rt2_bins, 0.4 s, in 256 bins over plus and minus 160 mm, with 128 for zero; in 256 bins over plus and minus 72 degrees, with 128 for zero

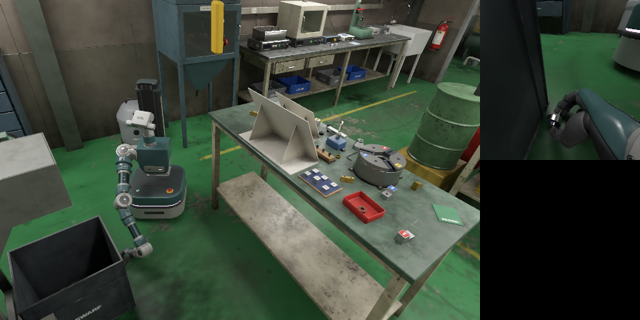R 547 -141 20, 29 -50 -82, -86 -51 1, 27, tips 15 26 125, 24 68 126, 6 68 125, -10 40 66, -21 39 59. Base. Camera 1679 434 1618, -81 8 -58, 6 100 6

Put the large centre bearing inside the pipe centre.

0 128 128 128 128 128 128 231 128 133 128 128 121 128 128 122 128 128 128 128 128 128 128 128 128 128
